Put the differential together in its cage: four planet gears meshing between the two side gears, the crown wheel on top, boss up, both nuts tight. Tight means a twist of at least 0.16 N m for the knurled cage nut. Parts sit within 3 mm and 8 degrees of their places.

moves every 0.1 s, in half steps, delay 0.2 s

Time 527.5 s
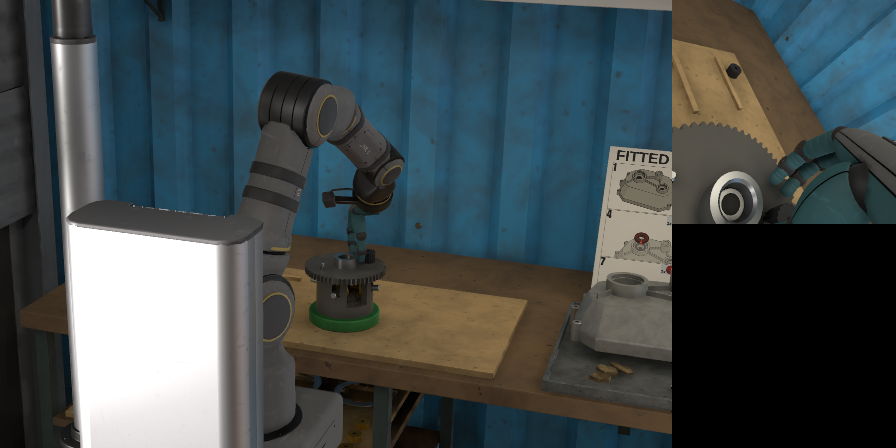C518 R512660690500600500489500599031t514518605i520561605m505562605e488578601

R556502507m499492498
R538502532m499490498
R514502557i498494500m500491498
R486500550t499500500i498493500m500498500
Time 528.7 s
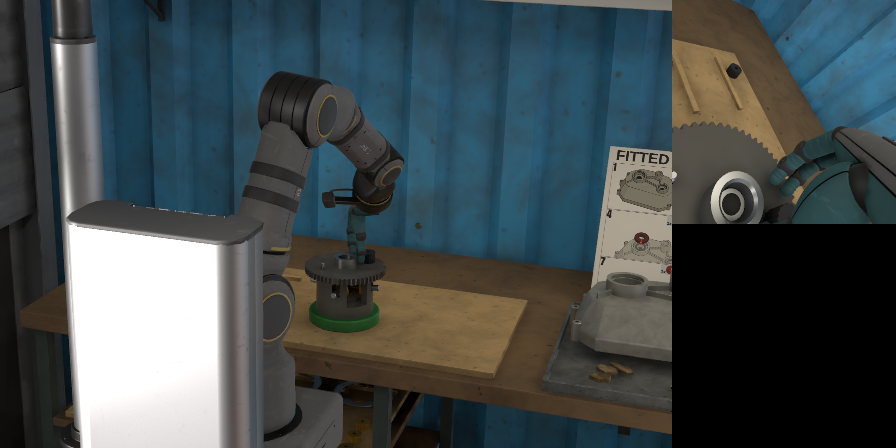C518 R512660690500600500489500599030t514519605i520560605m505562605e488578601

R556502507m499492499
R538500532m498489498
R514500557t499499500m499490498
R486500550i498493499m500498499
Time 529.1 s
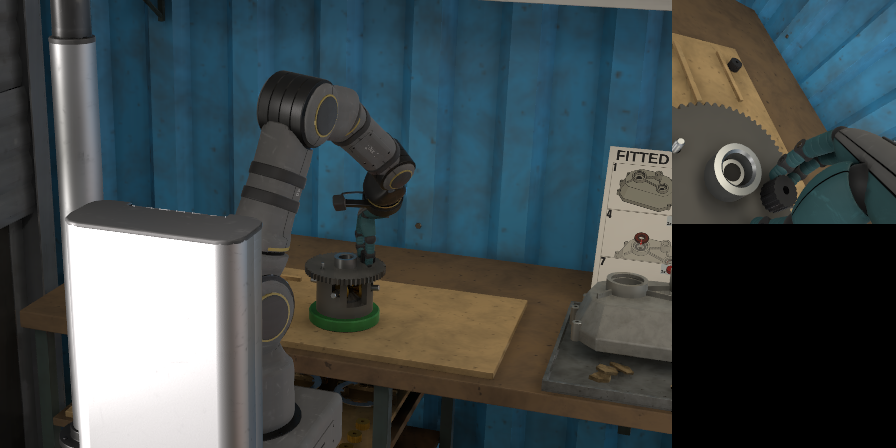C518 R518660690500600500488500599034t514519605i522567606m506563606e492580603

R473500520i499498500m500502500
R478500486
R486500474i500501500
R495500477t505505500
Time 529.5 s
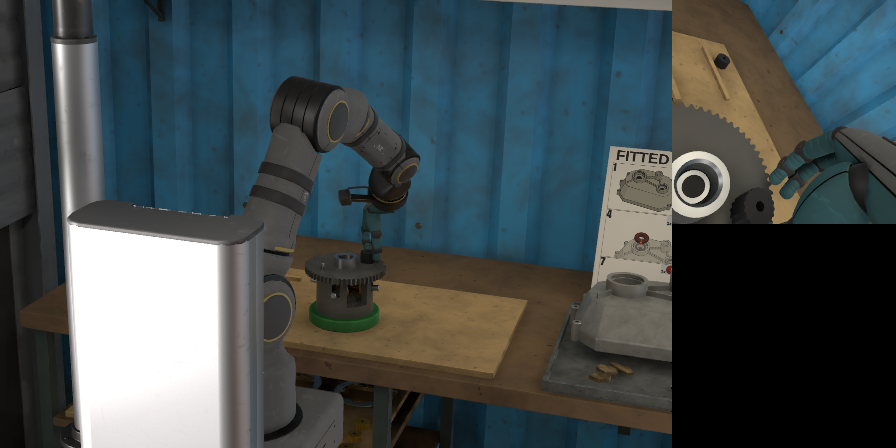C518 R518660696500600500489500599033t509514605i520560605m505559605e492581606

hold
Rt501501500
hold
hold
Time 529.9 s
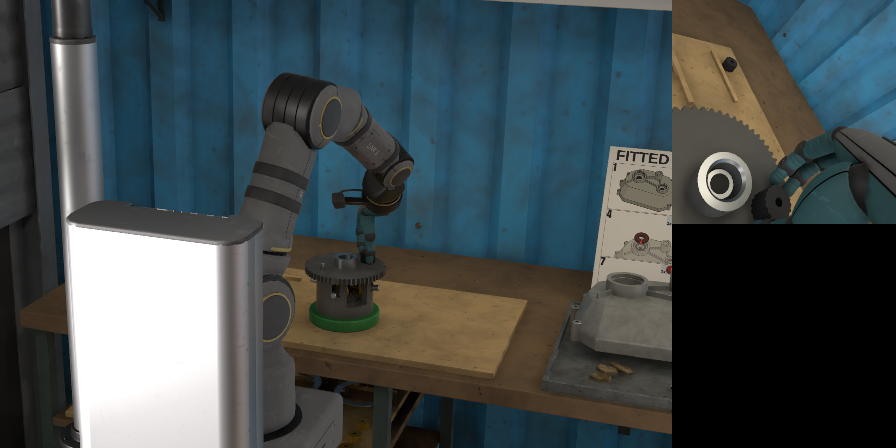C518 R516660693500600500489500599029t513519605i520561605m505560605e491580604

R485500479
R473500464
R488500470
R516500490
R542500500m501492499
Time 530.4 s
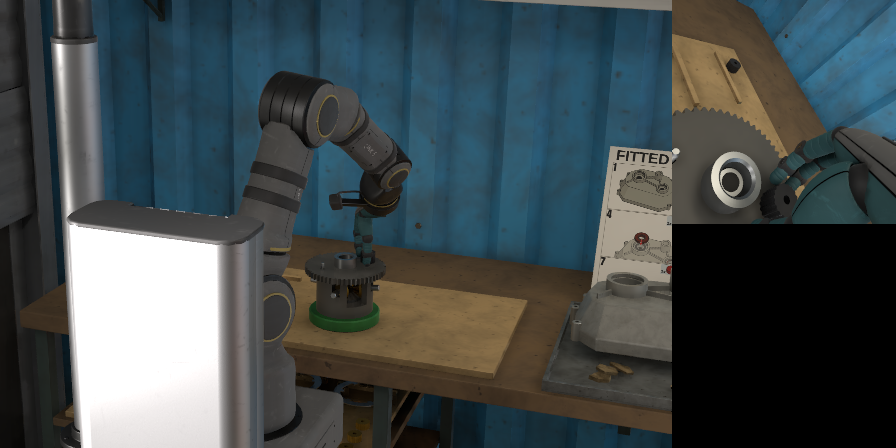C518 R514660690500600501489500599033t513518605i520561605m505566606e488578601

R552500506m500490499
R538500532m499489498
R516502557i498495500m499489498
R486502550i499493500m500497500
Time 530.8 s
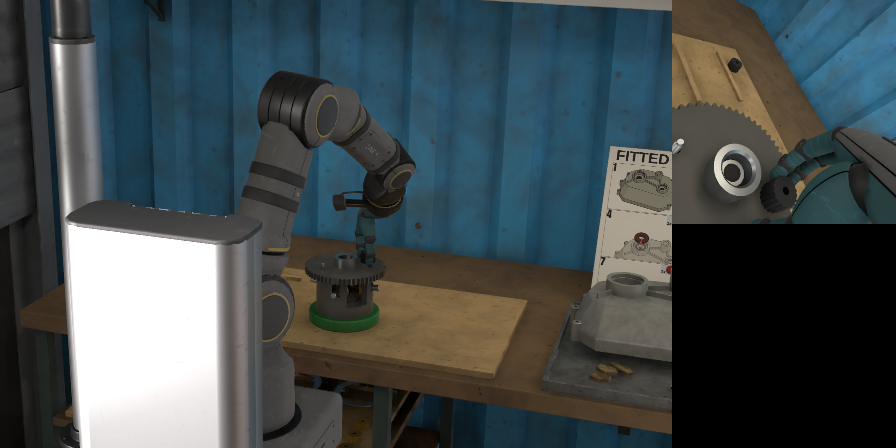C518 R518660690500600500488500599034t513518605i522567606m506563606e492580603

R468500521i500498500m500502501
R462498500m500504501
R457500493i500501500m500503500
R465500466t509505500
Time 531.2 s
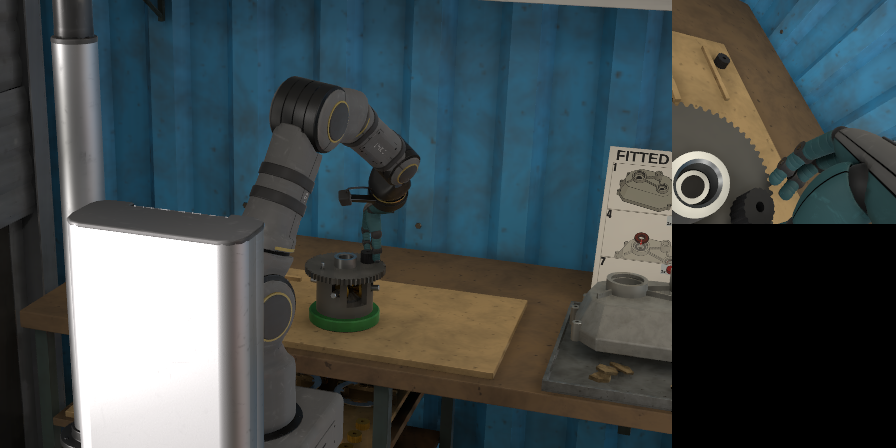C518 R518660697500600500489500599032t507514605i520560606m505558605e492581606

R477500440t513507500
R508498449t510509499
R532500477t501502500
R549502497t498499500
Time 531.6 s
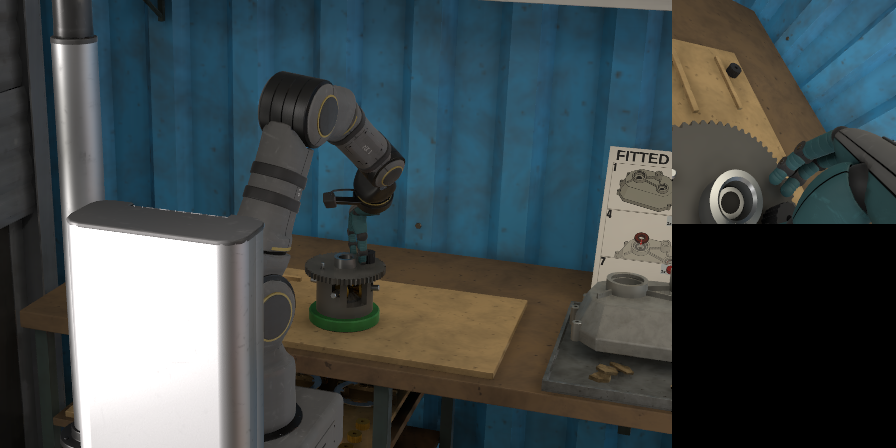C518 R512660691500600500489500599030t514518604i520560606m505561605e488578601

R556502507m499493499
R540500532m498490498
R519500560m498490498
R488500551i498494499m499497499
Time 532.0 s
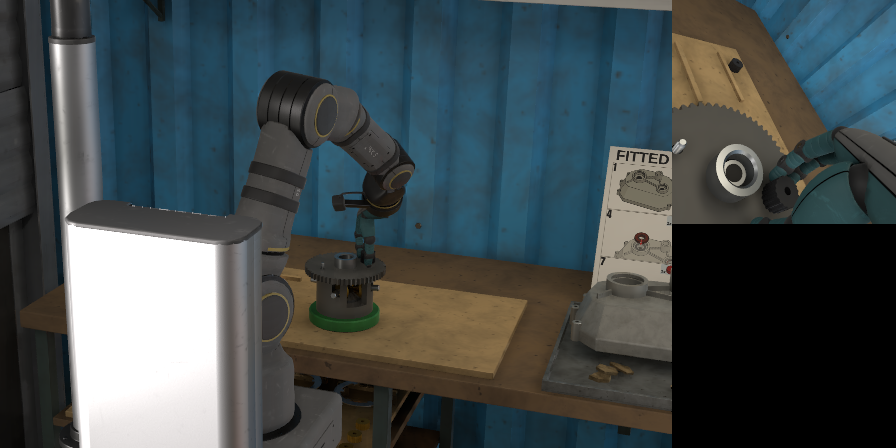C518 R518660690500600500488500599034t513519604i522566606m506565606e492580603

R470500522m500501500
R462498500
R460500498t504504500i500501500
R479500489t508505500i500501500
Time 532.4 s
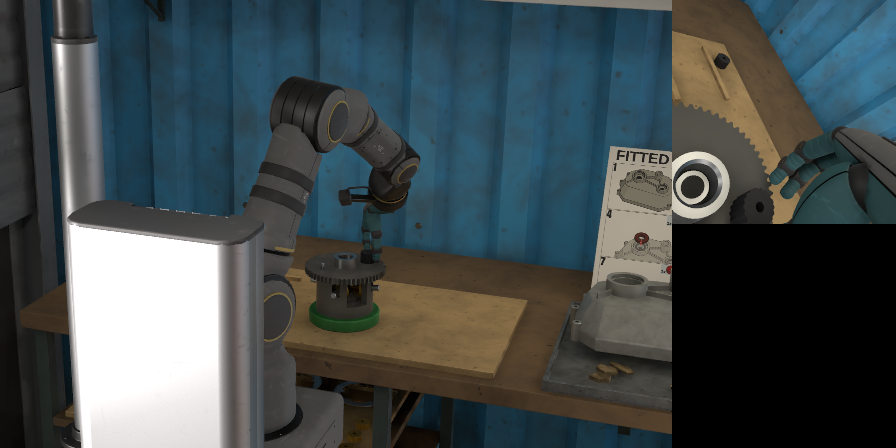C518 R518660697500600500489500599033t508514604i520560605m505559605e492581606

R502500476500494502500t514506501
R510500475500468502500t518508501
R512500486500438500500t512508500
R509502495500418500500t501502500
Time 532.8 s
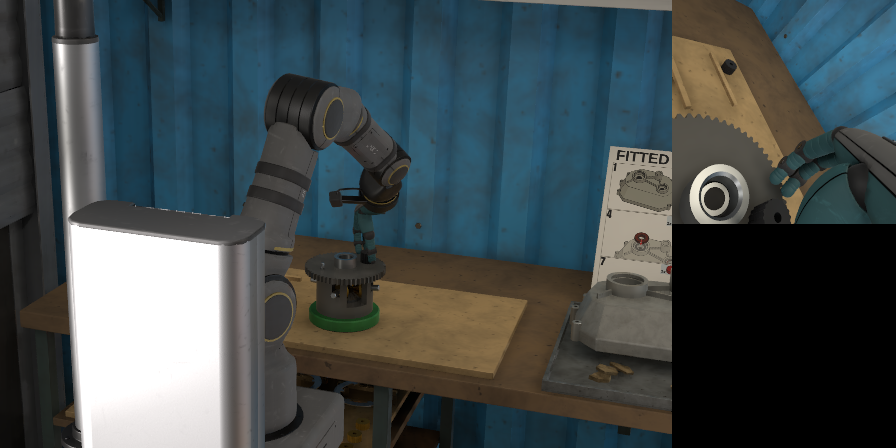C518 R515660694500600500486500599032t512516605i520561605m505560605e492580605

R504502499500416500500t496499500
R502500500500440500500t495497500
R502500500
R500500500500490502500
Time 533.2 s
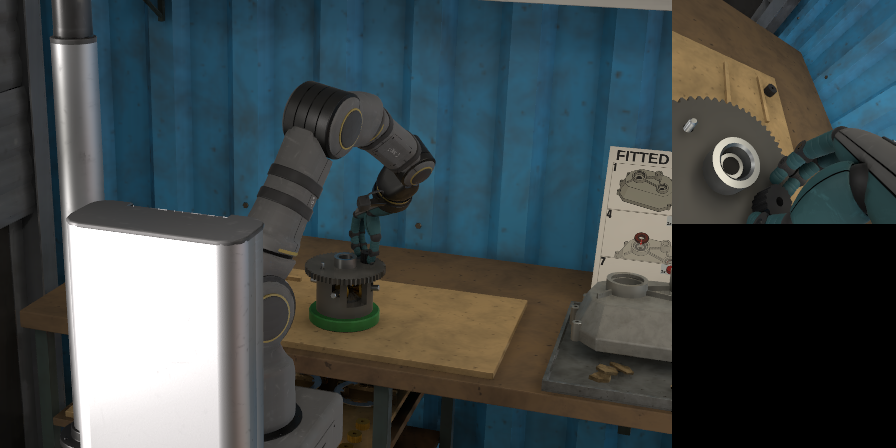C518 R516660693500600500444500583028t515520604i520561605m505560605e500585609

hold
Rt499500500
R502498500t499503500i500498500m500498500
Rt499508500i500492500m500493500
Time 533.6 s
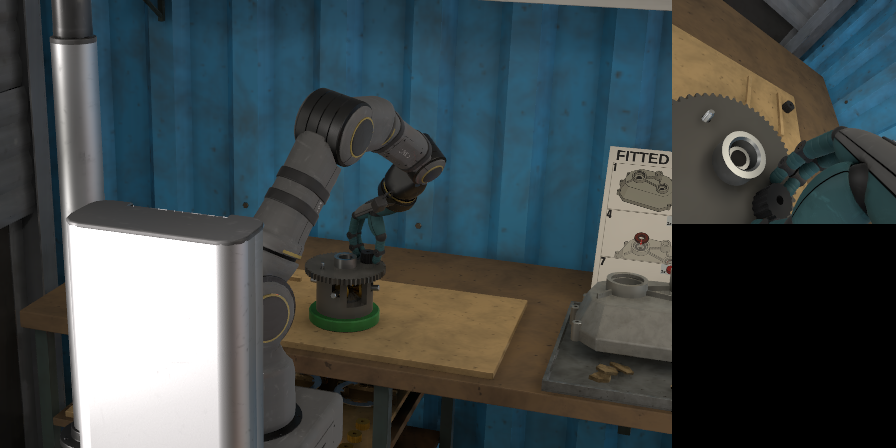C518 R516660693500600500438500578030t513518604i520561605m505560605e502586610

Rt500502500i500498500m500499500
Rt501510498i500495499m500496499
R500500500t502519494i499492498m500492497
Rt503526490i499488496m500488495
